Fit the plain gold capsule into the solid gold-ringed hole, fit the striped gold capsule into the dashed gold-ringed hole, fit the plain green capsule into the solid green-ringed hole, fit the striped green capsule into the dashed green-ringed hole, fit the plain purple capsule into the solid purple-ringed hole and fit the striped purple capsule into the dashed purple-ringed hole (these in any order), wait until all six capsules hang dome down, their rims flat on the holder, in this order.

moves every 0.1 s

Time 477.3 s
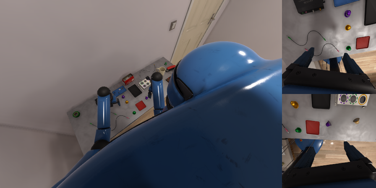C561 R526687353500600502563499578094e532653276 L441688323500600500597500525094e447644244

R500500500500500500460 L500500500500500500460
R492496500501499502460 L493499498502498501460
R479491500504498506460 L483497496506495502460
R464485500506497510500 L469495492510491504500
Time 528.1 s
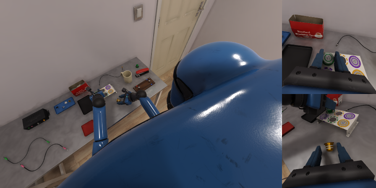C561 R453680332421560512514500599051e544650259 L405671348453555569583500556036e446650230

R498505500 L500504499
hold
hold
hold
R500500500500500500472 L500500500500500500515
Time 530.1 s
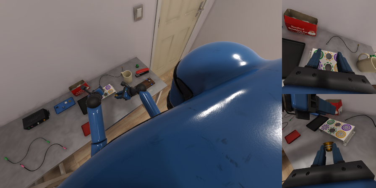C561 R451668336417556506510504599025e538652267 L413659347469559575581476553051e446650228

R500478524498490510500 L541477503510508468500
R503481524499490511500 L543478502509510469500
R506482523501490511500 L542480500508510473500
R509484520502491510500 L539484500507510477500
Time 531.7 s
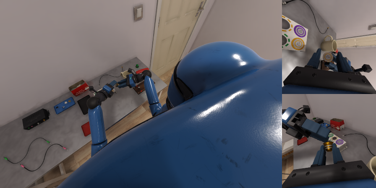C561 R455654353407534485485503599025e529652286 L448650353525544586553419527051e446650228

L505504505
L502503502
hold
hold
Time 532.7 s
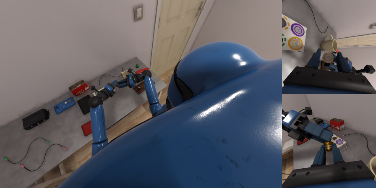C561 R455654353407534485485503599025e529652286 L449651354525544586553419526051e446650228

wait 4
L500500500500500500497
hold
hold
R500500500500500500527
hold
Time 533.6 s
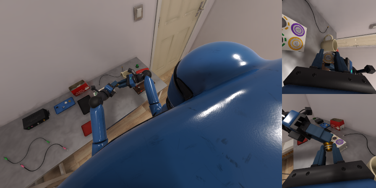C561 R455654353407534485485503599025e529652286 L449651354525544586553419526036e446650228

hold
hold
hold
hold
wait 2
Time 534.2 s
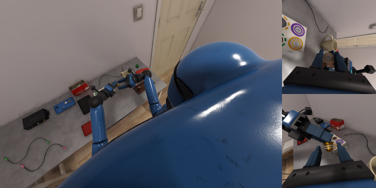C561 R455654353407534485485503599052e529652286 L449651354525544586553419526036e446650229

R510497507499502499500 L494497499500499501500
R520493516498504496500 L486495499499499504500
R524486530496509491500 L478497501498498509500
R524481543494514487500 L473501503497497514500
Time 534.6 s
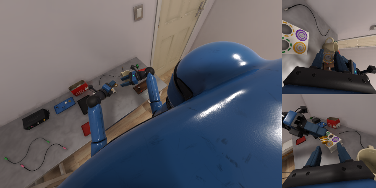C561 R462651360409540490493508599052e529651291 L443650354521547586558424528036e445650230

R522481551493517486500 L473506503497496516500
R520485554493519485500 L475508503497496517500
R520491556494521485500 L478508502496496518500
R520497557494522485500 L479507502496496518500
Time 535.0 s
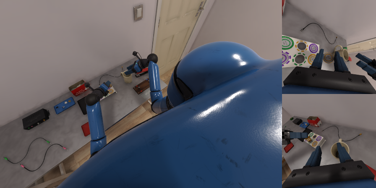C561 R471644383420559510523516596052e528647307 L432653355503555584574442535036e445649232

R520504558495523485500 L480507501496497518500
R521510558496524485500 L481507501496497518500
R521517555498524486500 L482507501496497518500
R521523552499523488500 L483506500496497518500
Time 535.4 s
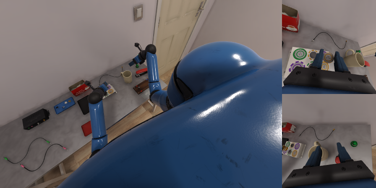C561 R480648408441575530558514580052e525641321 L424657356483558580585467542036e445648234

R520530548500521489500 L484506499496497517500
R518533543501519490500 L485506500496497516500
R515535534502516492500 L487508500496498515500
R511534526502513493500 L489510499497498514500
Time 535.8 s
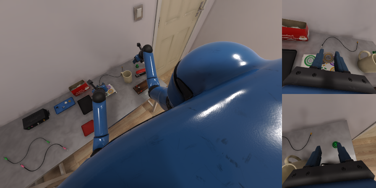C561 R488662427463582543580504560052e523637327 L417660356466556575588491546036e446648235

R507527516501508496500 L493511499498498509500
R504519507501504498500 L497509499499499504500
R502511502
L500501499
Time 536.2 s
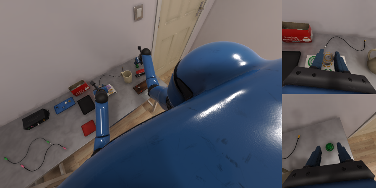C561 R491670432470583547584500554052e523636327 L415663356460555574588500548036e447648235

L500500500
hold
hold
hold
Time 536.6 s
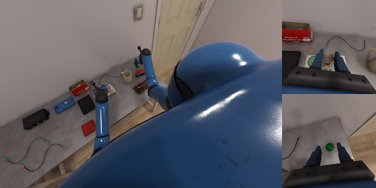C561 R491671432470583547584500554052e523636327 L415664356460555574588500548036e447648235

R497509502 L501506500
R495517505 L501513500500501501500
R494520506500501499500 L500517500
R494519506 L500516500
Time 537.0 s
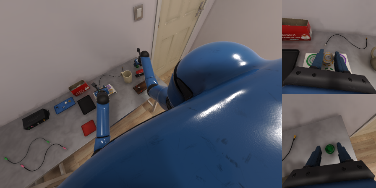C561 R488678434471583547585500553052e522636328 L415669356460554574588501547036e447648234

R495515505500500500500 L500512499
R498510504 L500508499
L500504500
hold
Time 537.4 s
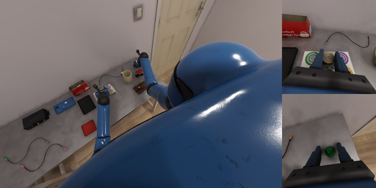C561 R487682436471583547585500553052e521634330 L415672356460554574588501547036e447649233

hold
hold
R500500500500500500475 L500499499500500500515
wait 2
L500500500
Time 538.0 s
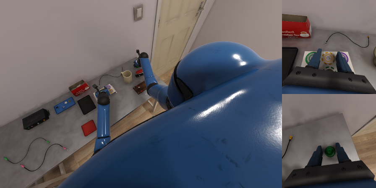C561 R487682436471583547585500553037e521634330 L415672356460554574588501547051e447649233

hold
hold
hold
R500500499500500500497
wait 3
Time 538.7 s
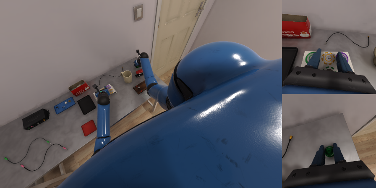C561 R487682436471583547585500553029e521634330 L415672356460554574588501547051e447649233

R502488499499500501500 L503491498501500497500
R504475497498499504500 L507482497502499493500
R508463490497498510500 L515479496504497483500
R512458482495497516500 L524481497507495473500
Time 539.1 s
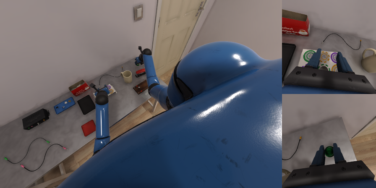C561 R490670432461581543583511555029e524635329 L420665355468557576585482549051e447649232

R512458473494496521500 L528486499508494467500
R509462466494495525500 L529491501507495465500
R504469460494493526500 L529494501506495465500
R499474456495493526500 L529494501505495465500
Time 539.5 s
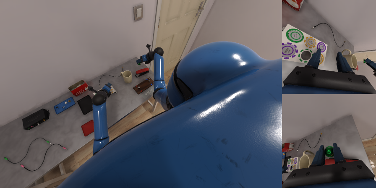C561 R493656419435568534571539558029e532640323 L431662355490560580563442552051e447649232

R494478452497493527500 L530493501504496465500
R491481449498493527500 L531492501503496465500
R488484447499493526500 L531490501502497465500
R485487445500493525500 L531489500501498464500
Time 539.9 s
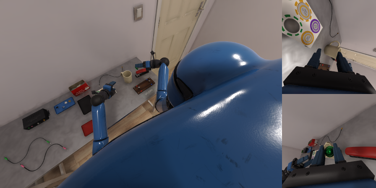C561 R489647395409534524541566563029e535647307 L446658355519553583514415551051e446649231

R482491445502493524500 L531487499500498464500
R481493447502494523500 L531486499499499465500
R480495450502495520500 L530485499498501467500
R480498454503496517500 L529485500497501470500
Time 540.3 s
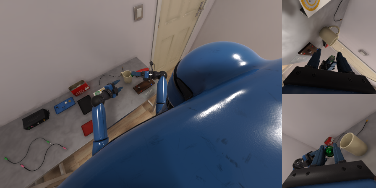C561 R480644372401504517514572568029e533652286 L460651355542539582470421553051e446649230

R484500465502497513500 L524488503498501479500
R490501478501498509500 L518493504499501488500
R495500489 L510497503499501494500
hold
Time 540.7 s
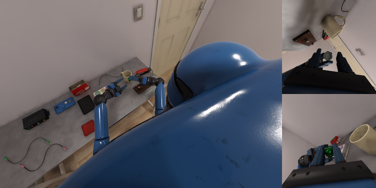C561 R477644364401493515505572569029e532653275 L466649356549532581457428555051e447649232

hold
hold
hold
L505499505
L511500510
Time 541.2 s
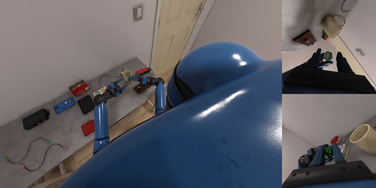C561 R477644364401493514505572569029e532653276 L466649357549532581457428555051e447649233

L515500512
L514500511
L511499508
L507500505
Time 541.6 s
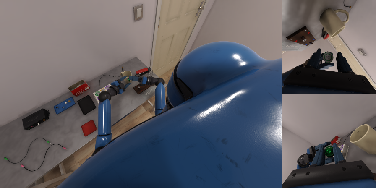C561 R477644364401493514505572569029e532653275 L472649362549532581457428555051e448648236

hold
L501499500
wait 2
L500499500500500500483
hold
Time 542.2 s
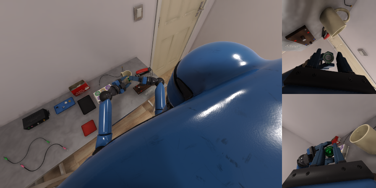C561 R477644364401493514505572569029e532653275 L474649362549533581457428555051e448647237

hold
L500500500
hold
hold
L500500500500500500497
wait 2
R500500500500500500522
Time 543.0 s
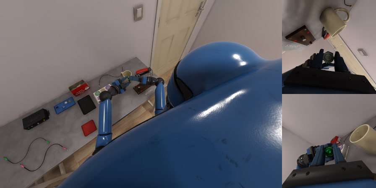C561 R477644364401493515505572569029e532653275 L474649362549533581457428555036e448647237

hold
hold
hold
hold
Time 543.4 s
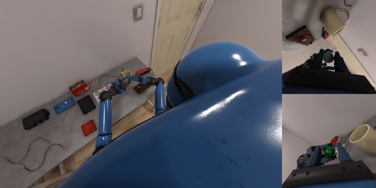C561 R477644364401493514505572569051e532653276 L474649363549533581457428555036e448647237

hold
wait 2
R505499501502500497500 L487503495500501506500
R510499502505501494500 L474508491500502514500
R507499503508502489500 L465510488499504525500
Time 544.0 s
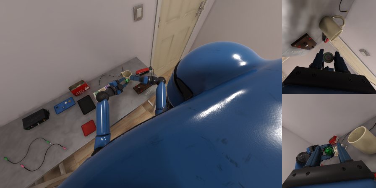C561 R479644364401499515511568573051e532653276 L466651360546540579470423556036e447648236

R501500503510502484500 L461510487498506534500
R497501504511502482500 L461508487498507538500
R495502504512502482500 L464508488498507539500
R494502504512502482500 L466507489498507539500
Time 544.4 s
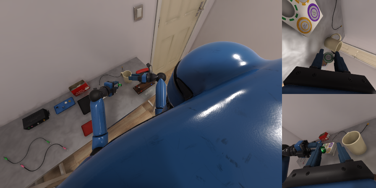C561 R478645366404519519527552581051e532653277 L452655355528560575515420559036e446647237

R494502503511502482500 L467505490499507539500
R493502503511502482500 L468505490499507539500
R493502504511502483500 L469506490498506539500
R493501504511502483500 L469505490498506539500
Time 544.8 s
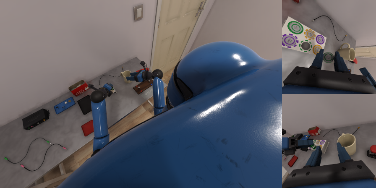C561 R475646368413540528540528587051e532653278 L437657350496569572562445556036e447648235

R493501503510502484500 L470505491498507539500
R493501503509502486500 L473507491499507537500
R494501503508501488500 L477509492499506533500
R496500502506501491500 L483511495499504524500
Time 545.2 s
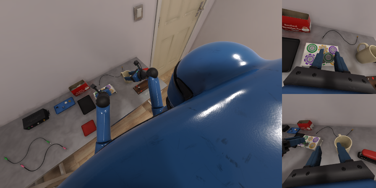C561 R472646370425555537547504588051e532653279 L424661346465559573587492548036e449650228

R497500501504501494500 L490512497500502515500
L496508498
R500500500500500499500 L500502500500500502500
L500499500
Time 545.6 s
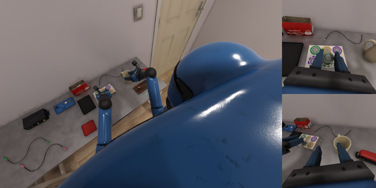C561 R471646370428557539547500588051e531653280 L423664346461556573588501547036e449651226

hold
hold
L500500500
L500504500
L500510500
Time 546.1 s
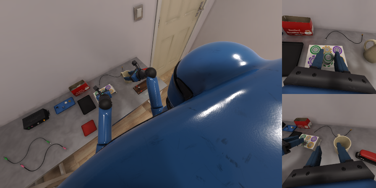C561 R471646370428557539547500588051e531653280 L423665346461556573588501547036e449651226

L500515500501500499500
L500517500
L500514500
L500510499
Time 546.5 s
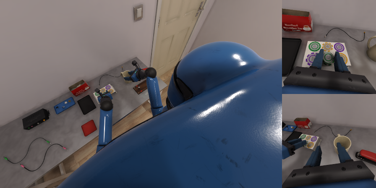C561 R471646370428557539547500588051e531653280 L422671346461556573588499547036e449651224

L500506499
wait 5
L500499500
hold
hold
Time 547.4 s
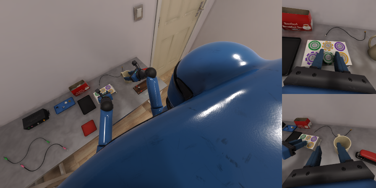C561 R471646370428557539547500588051e531653280 L422672346461556573588499547036e449651224

hold
L500499500500500500515
hold
hold
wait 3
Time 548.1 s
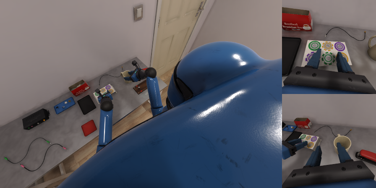C561 R471646370428557539547500588051e531653280 L422672346461556573588499547051e449651224

hold
hold
R500500500500500500540 L500490497500500500540
R500500500500500500540 L500478494500500500540
R500499500500500500540 L498469489500499500540
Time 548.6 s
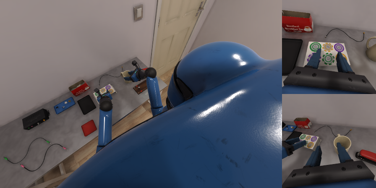C561 R471647370428557539547500588051e531653280 L422668345461556573588499547058e449651223

R500499500500500500540 L496463484500499500536
R500500500500500500540 L493462479500499500500
R500500500500500500533 L490465476
L489469472500499500500
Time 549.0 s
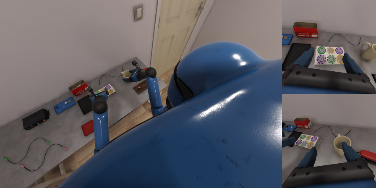C561 R471646370428557539547500588090e531653280 L420652336460556573588499548094e449652220

L490473469
L491478467
L493482468500501500500
L495488475
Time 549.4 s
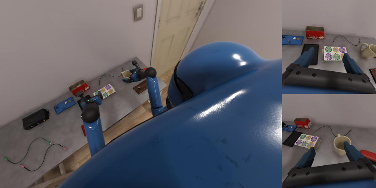C561 R471646370428557539547500588094e531653280 L416642322461555573588499548094e449652213

L498494483
L499497492
R500500500 L499499498499500500500
hold
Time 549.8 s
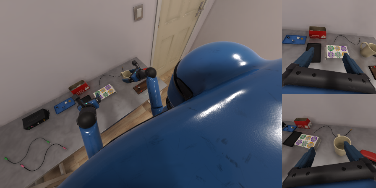C561 R471646370428557539547500588094e531653280 L415640317461556573588499548094e449653210

L500500500
hold
hold
hold
L501501500
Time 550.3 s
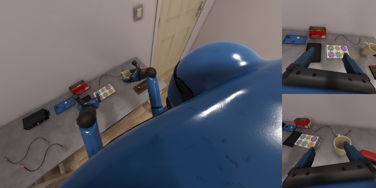C561 R471646370428557539547500588094e531653280 L415640317461556573588499548094e449653210

hold
L500500500
hold
hold
